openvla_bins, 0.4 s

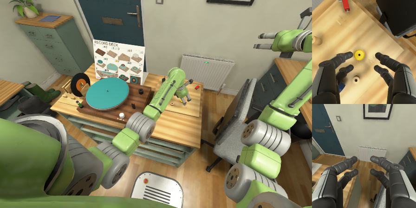R 472 -269 511, 3 -46 89, 100 3 -2, 30, tips 18 -23 147, 18 23 147, -18 23 147, -18 -23 147. L 186 -39 813, 33 41 85, 46 72 -52, 52, tips 18 34 146, 18 -34 147, -18 -35 147, -18 35 147. Base. Head 15 54. Camera 709, 0 -59 -81

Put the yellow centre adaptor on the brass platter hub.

128 128 128 128 128 128 60 128 128 128 128 128 128 128 128 128 128 128 128 141 109 141 128 97 86 106 128 128 128 128 128 128 128 128 128 128 128 128 128 128 128 128 128
